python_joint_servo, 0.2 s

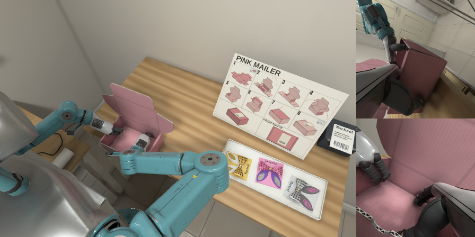R joints 84 20 -113 123 17 -77 124, 402 22 18, 4 32 -95, 100 4 5, 73, tips 21 2 124, 21 90 126, 6 90 125. L joints 11 37 -15 125 62 -66 -65, 422 160 27, 46 -9 -88, 0 99 -10, 5, tips 16 -36 123, 21 -56 125, 4 -57 124. Torso joints 263. Base. Camera 141 -369 873, 46 31 -83, 49 -87 -6
right.servo_j([1.470, 0.347, -1.967, 2.149, 0.298, -1.339, 2.167])
right.gripper.move(0.073)
right.move_thumb(0.021, 0.002, 0.124)
right.move_index(0.021, 0.090, 0.126)
right.move_middle(0.006, 0.090, 0.125)
left.servo_j([0.196, 0.650, -0.270, 2.190, 1.075, -1.149, -1.129])
left.gripper.move(0.005)
left.move_thumb(0.016, -0.036, 0.123)
left.move_index(0.021, -0.056, 0.125)
left.move_middle(0.004, -0.057, 0.124)
torso.move(0.263)
base.move(0.000, 0.000, 0.000)

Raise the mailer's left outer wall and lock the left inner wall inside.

right.servo_j([1.451, 0.341, -1.987, 2.129, 0.275, -1.342, 2.173])
right.gripper.move(0.071)
right.move_thumb(0.015, 0.005, 0.124)
right.move_middle(0.004, 0.089, 0.125)
left.servo_j([0.101, 0.652, -0.267, 2.260, 0.934, -1.035, -1.181])
left.gripper.move(0.000)
left.move_thumb(0.016, -0.046, 0.120)
left.move_index(0.020, -0.049, 0.123)
left.move_middle(0.004, -0.050, 0.122)
